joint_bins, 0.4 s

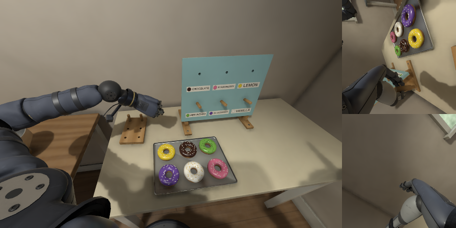R joints 49 67 -4 137 19 -102 138, 472 -428 472, 100 2 -1, 2 -100 -3, 96, tips 15 -12 123, 21 106 124, 4 106 125, -13 107 122, -28 104 102. L joints 67 84 -66 125 95 -40 -86, 503 272 164, 81 1 -58, 15 96 23, 9, tips 14 -32 124, 24 -55 126, 6 -55 125, -10 -40 58, -21 -40 53. Torso joints 595. Head 24 42. Camera 126 34 533, 68 30 -67, 41 -91 0

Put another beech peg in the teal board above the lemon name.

129 128 127 128 128 128 128 255 128 128 128 128 128 128 128 128 128 128 128 128 128 128 128 173 66 110 129 61 85 175 0 128 128 128 128 128 128 128 128 128 128 127 127 128 127 127 128 128 128
